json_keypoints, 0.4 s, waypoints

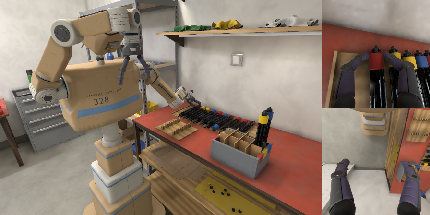R 282 33 1269, 0 0 -100, 0 100 0, 126, tips 0 -74 146, 0 74 147. L 42 824 831, 26 67 -70, 93 1 36, 30, tips 0 24 146, 0 -23 147. Base. Camera 933 -395 1447, -69 61 -39, 67 74 -4
{"right": {"points": [282.6, 33.4, 1388.6, 282.3, -39.8, 1268.7, 282.3, 106.3, 1268.5], "thumb": [0.0, -74.4, 146.1], "index": [0.0, 73.6, 146.7]}, "left": {"points": [10.5, 744.1, 914.6, 65.6, 824.4, 840.2, 18.6, 824.2, 822.1], "thumb": [0.0, 23.8, 146.4], "index": [0.0, -23.2, 146.7]}, "base": [0.0, 0.0, 0.000]}

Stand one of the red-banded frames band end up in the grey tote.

{"right": {"points": [283.1, 33.0, 1388.9, 282.9, -40.2, 1269.0, 282.9, 105.9, 1268.8]}, "left": {"points": [12.1, 744.3, 919.4, 56.6, 824.4, 840.4, 27.5, 824.2, 829.9], "thumb": [0.0, -5.2, 133.0], "index": [0.0, 16.3, 125.6]}, "base": [-0.3, 0.3, 0.000]}
